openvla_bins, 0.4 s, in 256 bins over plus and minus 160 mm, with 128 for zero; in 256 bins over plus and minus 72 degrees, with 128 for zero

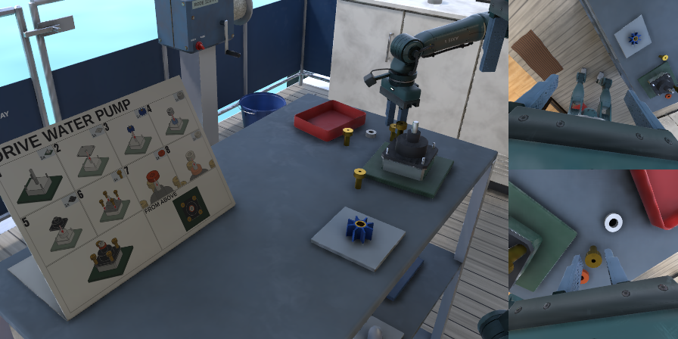R 373 -118 1335, 1 84 54, -34 -50 80, 37. L 333 -117 651, -1 85 53, -9 -53 85, 110. Base. Camera 1510, 1 -85 -53

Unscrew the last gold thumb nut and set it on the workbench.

128 119 123 128 136 133 87 128 128 128 128 128 128 255 128 128 128
